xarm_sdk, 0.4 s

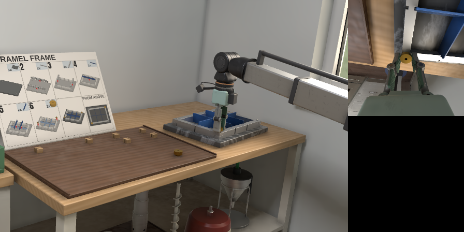R 839 -30 67, 0 0 -100, 24 -97 0, 27. Base. Camera -150 1242 521, 67 -70 -26, -70 -70 9
arm.set_servo_cartesian([838.8, -30.0, 66.7, 179.9, 0.0, 14.0])
arm.set_gripper_position(238)
base.move(0.0, 0.0, 0.0)

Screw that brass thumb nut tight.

arm.set_servo_cartesian([838.8, -30.1, 65.8, 179.9, 0.0, 12.6])
arm.set_gripper_position(0)
